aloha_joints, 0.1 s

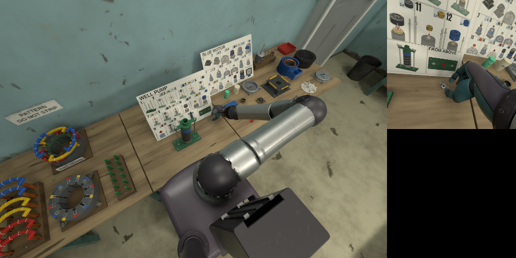R joints 88 83 42 98 16 -4 -72, 437 -297 35, 12 28 -95, 92 -39 0, 9, tips 15 30 124, 15 64 126, 7 43 74, -10 41 66, -22 40 59. Torso joints 795. Base. Head -31 60. Camera -2 117 903, 43 -26 -87, -52 -86 0
[1.541, 1.457, 0.730, 1.705, 0.277, -0.077, -1.250, 0.10, 0.015, 0.030, 0.124, 0.015, 0.064, 0.126, 0.007, 0.043, 0.074, -0.010, 0.041, 0.066, -0.022, 0.040, 0.059, 0.795, 0.000, 0.000, 0.000, -0.542, 1.048]

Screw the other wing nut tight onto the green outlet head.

[1.545, 1.507, 0.734, 1.686, 0.253, -0.099, -1.262, 0.10, 0.016, 0.029, 0.124, 0.015, 0.064, 0.126, 0.007, 0.043, 0.073, -0.010, 0.041, 0.067, -0.021, 0.040, 0.058, 0.795, 0.000, 0.000, 0.000, -0.540, 1.048]
